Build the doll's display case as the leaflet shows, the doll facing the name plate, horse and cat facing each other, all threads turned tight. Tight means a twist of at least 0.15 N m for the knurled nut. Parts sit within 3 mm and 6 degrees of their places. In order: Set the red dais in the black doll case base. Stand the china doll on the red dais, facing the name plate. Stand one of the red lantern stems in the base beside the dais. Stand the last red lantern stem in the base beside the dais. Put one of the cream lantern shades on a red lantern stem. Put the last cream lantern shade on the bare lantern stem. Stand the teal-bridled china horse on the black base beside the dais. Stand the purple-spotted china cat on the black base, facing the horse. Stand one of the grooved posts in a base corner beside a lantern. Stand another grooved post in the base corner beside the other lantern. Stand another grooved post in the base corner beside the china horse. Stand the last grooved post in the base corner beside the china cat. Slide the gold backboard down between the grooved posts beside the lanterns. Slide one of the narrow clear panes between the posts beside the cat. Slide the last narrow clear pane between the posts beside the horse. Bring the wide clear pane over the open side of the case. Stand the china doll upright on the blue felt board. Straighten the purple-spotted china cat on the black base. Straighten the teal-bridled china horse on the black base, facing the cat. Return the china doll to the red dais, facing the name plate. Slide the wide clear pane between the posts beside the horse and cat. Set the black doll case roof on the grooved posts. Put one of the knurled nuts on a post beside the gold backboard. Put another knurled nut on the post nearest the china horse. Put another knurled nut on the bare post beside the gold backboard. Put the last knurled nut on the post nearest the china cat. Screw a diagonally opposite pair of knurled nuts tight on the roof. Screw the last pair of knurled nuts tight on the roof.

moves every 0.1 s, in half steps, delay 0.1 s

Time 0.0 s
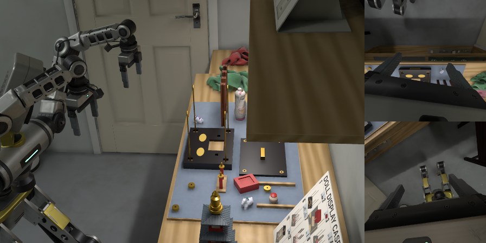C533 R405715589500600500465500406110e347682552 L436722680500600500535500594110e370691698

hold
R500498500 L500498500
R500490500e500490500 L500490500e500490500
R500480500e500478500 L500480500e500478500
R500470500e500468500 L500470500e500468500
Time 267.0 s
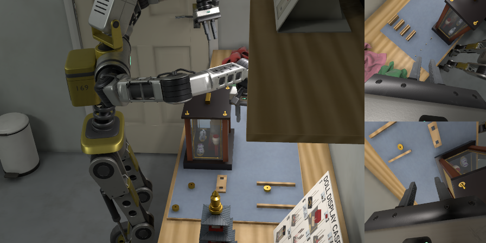C533 R545738608502600507405499532045e485672563 L520709743519587454407500462020e440672785

R538574437496504501500
R535576441494504501500
R533580443494506501500
R530586448
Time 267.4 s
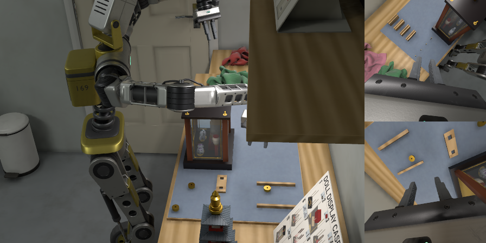C533 R552753596501600504406499535045e488678564 L520709743519587454407500462020e440672785

R526588452496504501500
R523592461496504501500
R518592469496504501500
R510580481496504501500
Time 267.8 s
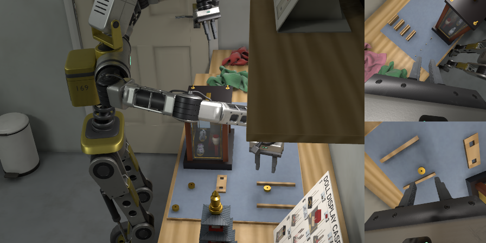C533 R558776585500600501407499538045e493694570 L520709743519587454407500462020e440672785

R505562491
R504534498
hold
hold
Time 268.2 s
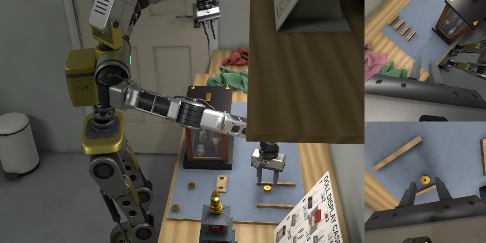C533 R559784584500600500408500539045e494700573 L520709743519587454407500462020e440672785

hold
R500514500
R500530500
R500536502
R502530500
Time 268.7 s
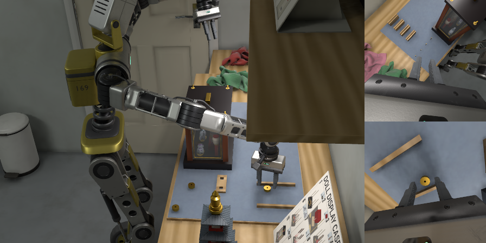C533 R559789584500600500408500539045e494703575 L520709743519587454407500462020e440672785

R500518500
hold
hold
R502498500500502500460
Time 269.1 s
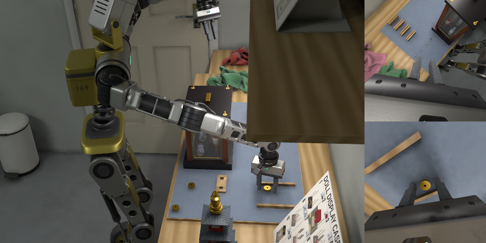C533 R559792584500600500408500539045e494705576 L520709743519587454407500462020e440672785

R502498500500502500460
R500500500500500500463
hold
hold
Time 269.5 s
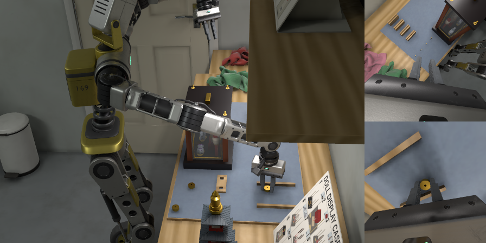C533 R559792584500600500408500539023e494705576 L520709743519587454407500462020e440672785

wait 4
R498466502
R499430506
R497408521500498500500e495428476
R490404535e496430480
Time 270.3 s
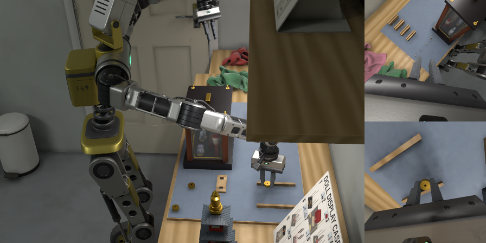C533 R559784584500600500408500539023e494699573 L520709743519587454407500462020e440672785

R486408550498498500500e495436489
R484414563500496500500
R483420571500494502500
R481426575500494502500
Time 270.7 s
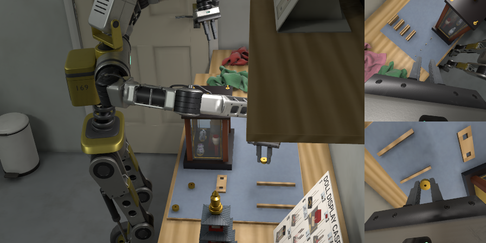C533 R555762597501600500407501537023e492682570 L520710743519587454407500462020e440672785

R478432579500494500500
R478432581500494500500
R476434584500494502500
R475438586502494502500
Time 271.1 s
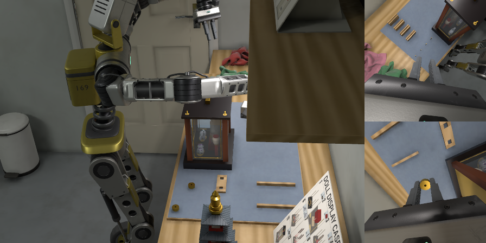C533 R551748612500600499406501533023e493676574 L520709743519587454407500462020e440672785

R474440584502494500500
R474440584500494500500e504462544
R473440586500494500500e502462548
R471442586500494500500e502468550
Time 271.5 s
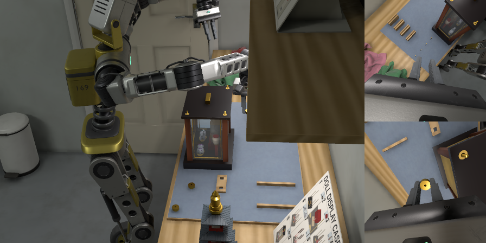C533 R546734631500600500404500528023e494668582 L520709743519587454407500462020e440672785

R469444587500492500500e503472552
R467448587500492500500e501474556
R465458591502492500500e500476561
R465472593502490500500
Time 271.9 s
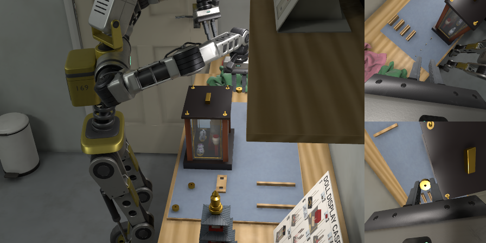C533 R539722650500600500403500523023e494661594 L520709743519587454407500462020e440672785

R470494582500490500500
R477516569500490500500
R484538548
R492546529500496500500
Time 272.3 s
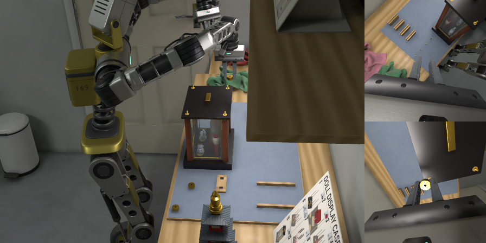C533 R532720669500600500401500516023e495660607 L520709743519587454407500462020e440672785

R496532513
hold
hold
hold
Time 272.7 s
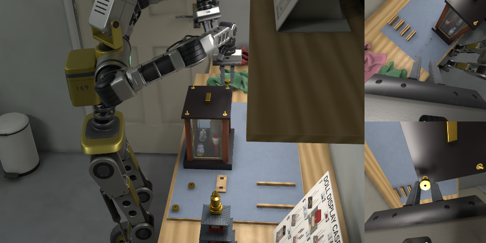C533 R531726673500600500401500514023e496663610 L520709743519587454407500462020e440672785

R502508498
R502518498
R500522498
R500518500
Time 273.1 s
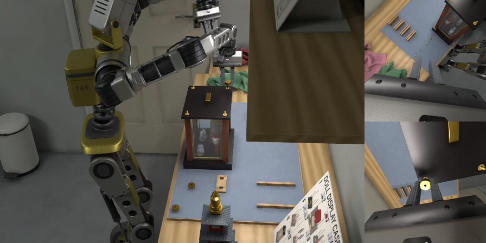C533 R531728673500600500401500514023e497664610 L520709743519587454407500462020e440672785

R500512500
hold
hold
R500502500500544500500
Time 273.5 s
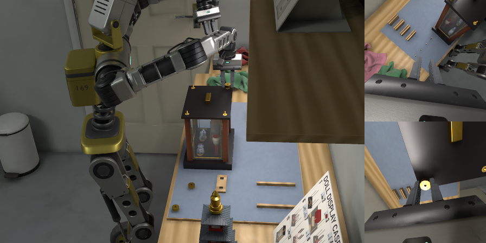C533 R531731673500600500401500514023e497665610 L520709743519587454407500462020e440672785

R500502500500588500500
R500502500500604500500e491480507
R502502500500604500500
R502502500500604500500
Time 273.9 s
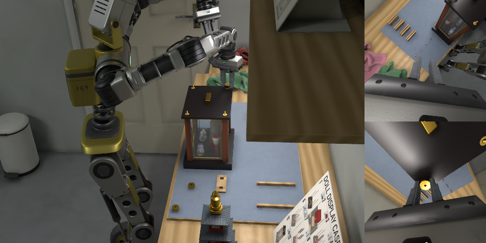C533 R531731673500600500428500570023e495662611 L520709743519587454407500462020e440672785

R502502498500604500500
R502502498500604500500
R502502498500604500500e487478512
R502502498500606500500
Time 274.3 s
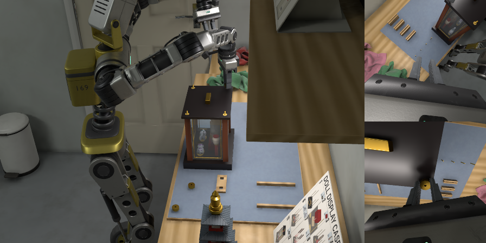C533 R531731673500600500489500599023e494659613 L520709743519587454407500462020e440672785

R502502498500606500500
R501500496500604500500
R501500496500604500500e496492502
R501500496500604500500e502500498
